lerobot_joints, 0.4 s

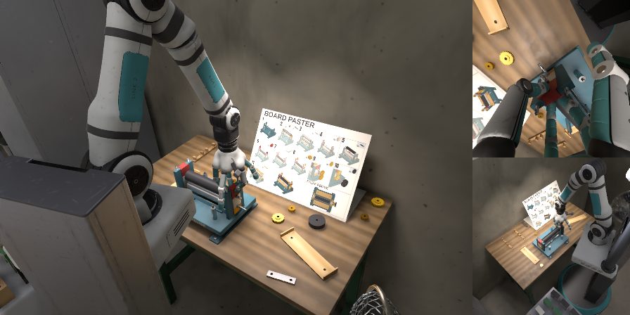R joints 18 19 137 -1 26 -89, 390 -107 158, -3 0 -100, 31 95 -1, 20, tips 0 -19 147, 89 -29 145, 10 14 146, -10 14 146, -89 -29 145. Torso joints 774. Base. Camera -377 -472 841, 76 34 -56, 35 -93 -9
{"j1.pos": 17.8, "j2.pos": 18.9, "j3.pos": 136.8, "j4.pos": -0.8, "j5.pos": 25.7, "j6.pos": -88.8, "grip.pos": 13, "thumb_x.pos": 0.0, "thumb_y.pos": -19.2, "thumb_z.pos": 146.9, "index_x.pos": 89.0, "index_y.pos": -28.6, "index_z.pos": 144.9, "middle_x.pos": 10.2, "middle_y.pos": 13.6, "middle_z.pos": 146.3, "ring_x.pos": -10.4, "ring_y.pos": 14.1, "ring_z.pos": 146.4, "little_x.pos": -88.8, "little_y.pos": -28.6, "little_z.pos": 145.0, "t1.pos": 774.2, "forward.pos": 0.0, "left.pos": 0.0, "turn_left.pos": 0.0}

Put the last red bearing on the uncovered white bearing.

{"j1.pos": 17.8, "j2.pos": 17.5, "j3.pos": 137.0, "j4.pos": -0.8, "j5.pos": 27.0, "j6.pos": -88.7, "grip.pos": 16, "thumb_x.pos": 0.0, "thumb_y.pos": -22.3, "thumb_z.pos": 146.4, "index_x.pos": 90.0, "index_y.pos": -29.1, "index_z.pos": 144.3, "middle_x.pos": 12.4, "middle_y.pos": 16.5, "middle_z.pos": 146.3, "ring_x.pos": -12.5, "ring_y.pos": 17.0, "ring_z.pos": 146.5, "little_x.pos": -89.9, "little_y.pos": -29.1, "little_z.pos": 144.5, "t1.pos": 774.2, "forward.pos": -0.1, "left.pos": -0.2, "turn_left.pos": 0.0}
